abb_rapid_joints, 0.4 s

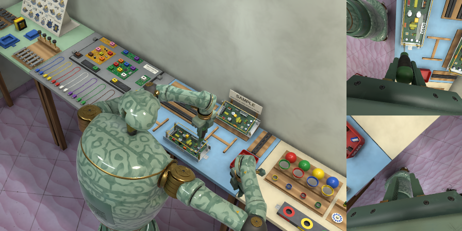R joints 76 93 -73 134 -126 101 -141, 332 -385 121, 1 0 -100, -47 -88 0, 28. L joints 94 -9 -71 80 133 -139 -139, 433 -107 217, 0 -1 -100, 99 -14 0, 29. Torso joints 280. Base. Camera -557 -688 1602, 53 40 -75, 63 -78 2
T_ROB_R: MoveAbsJ [75.8,92.7,-72.9,134.5,-126.1,100.9,-140.7], vmax, fine, tool0;
T_ROB_R: g_MoveTo 28.4;
T_ROB_L: MoveAbsJ [94.2,-8.9,-70.6,79.7,133.3,-138.8,-139.1], vmax, fine, tool0;
T_ROB_L: g_MoveTo 28.9;
Set_torso [279.8];
Set_base [0.0,0.0,0.0];

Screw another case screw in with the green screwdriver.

T_ROB_R: MoveAbsJ [75.7,92.7,-73.0,134.5,-126.2,100.9,-140.7], vmax, fine, tool0;
T_ROB_L: MoveAbsJ [100.5,-7.5,-76.4,79.1,134.4,-129.1,-116.5], vmax, fine, tool0;
T_ROB_L: g_MoveTo 19.1;
Set_base [0.0,0.2,0.0];
